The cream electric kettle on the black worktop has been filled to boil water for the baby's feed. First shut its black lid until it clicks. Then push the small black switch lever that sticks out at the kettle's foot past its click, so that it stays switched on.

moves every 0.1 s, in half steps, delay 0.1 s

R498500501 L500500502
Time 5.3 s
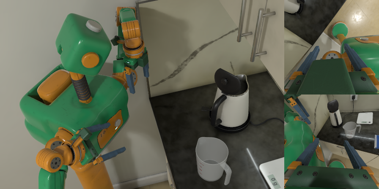C547 R459705395560551561550535421080e415718333 L477709453500600499444499417080e469668500

L510504502499498498500
L526512503499494496500
L547520504498488491500
L567528503497482489500
L581534500495478486500
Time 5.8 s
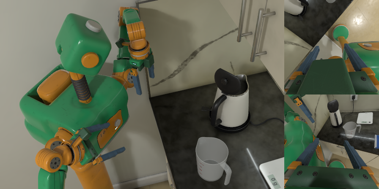C547 R459705395560551561550536421080e415718333 L486713453504600498451500413080e472670501

L589538498496478483500
L594540497495476480500e522508502
L594540495495476480500e521506497
L594540497495476480500e524506496
L593538499495476480500e524506494
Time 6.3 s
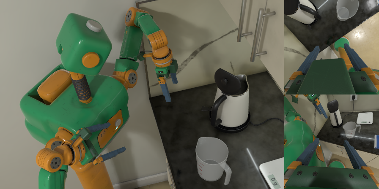C547 R459705395560551561550535421080e415718333 L510723452518598496471502404080e480672500

L593534507495476480500
L595530516495476480500
L582524525495478480500
L562514530496482484500
R498500501 L537504524499490489500
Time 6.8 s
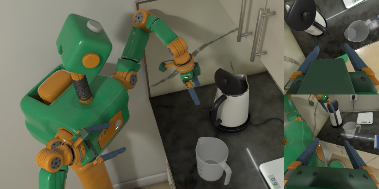C547 R459705395560551561550536421080e415718333 L533731456531595497490500401080e486676501

hold
L501498502501498496500
hold
L498498500500500498460
L508498502500498498460
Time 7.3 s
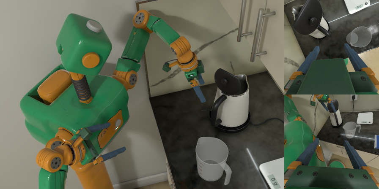C547 R459705395560551562550536421080e415718333 L535731457534594497492500400072e486676501

L519498505502496499460
L532498510504494501460
L542498513504490501468
L547498516504488499500
L548496521507488498500
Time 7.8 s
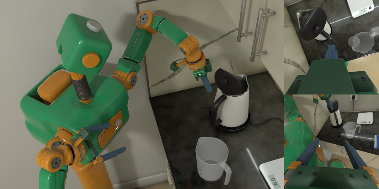C547 R459705395560551561550536421080e415718333 L544731459533594502499503400000e490675496

L545496526507490498500
L542496529504490499500
L539496533505490495500
L537496534504490491500
L536498536505488487500
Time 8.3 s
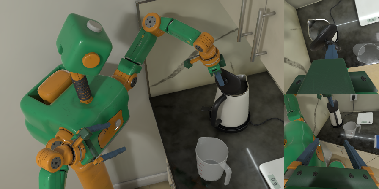C547 R459705395560551561550536421080e415718333 L556730467534593510508507401000e494675492

L541504540506486485500
L545512541506486485500
L545518541504488484500
L543524542503492488500
L537530542
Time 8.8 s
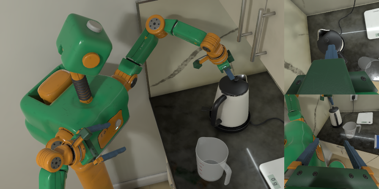C547 R459705395560551561550536421080e415718333 L567734477543589517519509402000e497678492

L528532536
L518534527
L508530517
L502524507
L498516501
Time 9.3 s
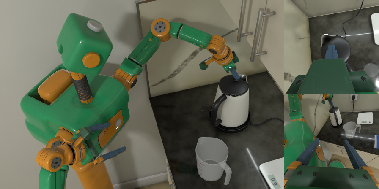C547 R459704395560551561550535421080e415718333 L572741483544588517519509402000e500682494

hold
hold
L489498503499498504500
L476482506499496504500
L446474509499490506500
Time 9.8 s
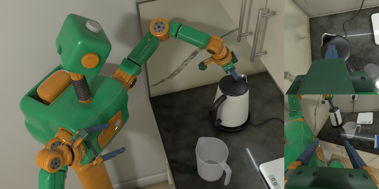C547 R460705395560551562550536421080e415718333 L571739483544588518521510403000e498681495

L412478513499484506500
L395502514499480506500e446484534
L397530515498480508500e452490527
L414558513498480510500
L432576509498480510500
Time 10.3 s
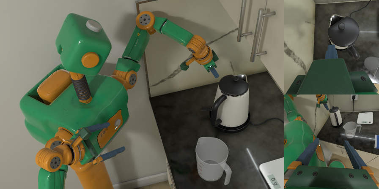C547 R458705395560551562551535421080e415718333 L549743487537590522535509407000e486679503

L449590506498478510500
L462596505498480510500
L477602502498486508500
L488600499
L497592495498498501500
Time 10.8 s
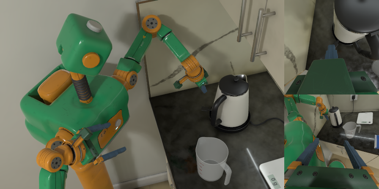C547 R459705395560551561550536421080e415718333 L541768488528593526547510412000e493687504

L503582495
L505564495
L505546497
L502524499
hold
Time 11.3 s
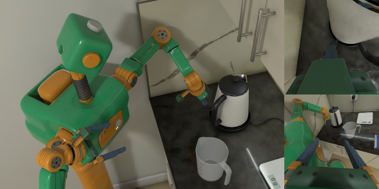C547 R459705395560551561550536421080e415718333 L542784488527593525547510412000e498701505

hold
hold
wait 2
L496498499
hold
hold
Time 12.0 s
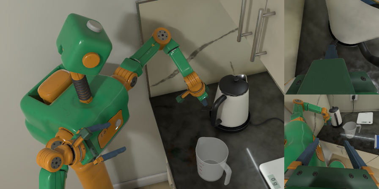C547 R459705395560551561550536421080e415718333 L542784487527593525547510412000e497700505

hold
L497518503
L498536508
L498540508
L497534503
L498530500
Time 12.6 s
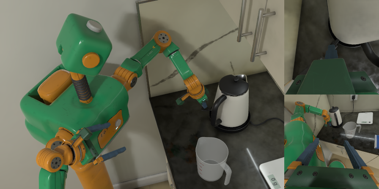C547 R459705395560551561550536421080e415718333 L542790489527593525547510412000e498707506

L497526497
L496516499
hold
hold
hold
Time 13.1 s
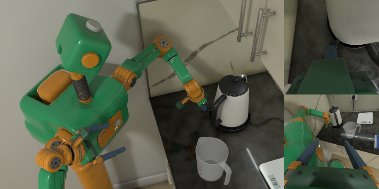C547 R459705395560551562550536421080e415718333 L542794489528593525547509412000e497711506

L492484500
L485460500500500502540
L467434500498500501540
L444420502497500503540
L421418502496500507540
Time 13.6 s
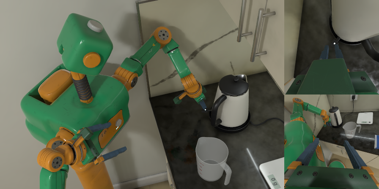C547 R460705395560551562550536421080e415718333 L537782488528593524546509412039e496692503

L413428502496498509540
L423448503496498507521
L444466502497498505500
L469482500
L487494501499498504500
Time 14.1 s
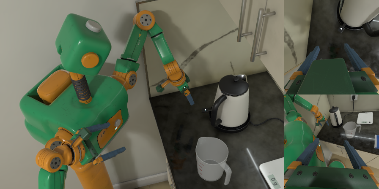C547 R459705395560551562550536421080e415718333 L521770489524595521546507412080e483674500

L496500501
hold
hold
hold
hold
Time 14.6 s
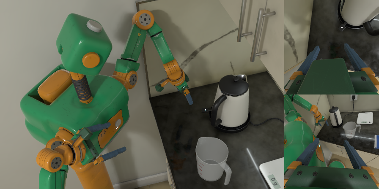C547 R459705395560551562550536421080e415718333 L521770489523595521547508412080e483674500

hold
hold
hold
hold
hold
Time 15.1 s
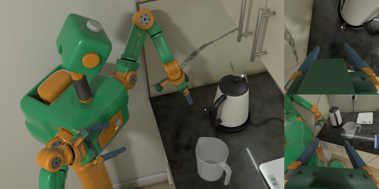C547 R459705395560551561550536421080e415718333 L521770489523595521547508412080e484674500

done
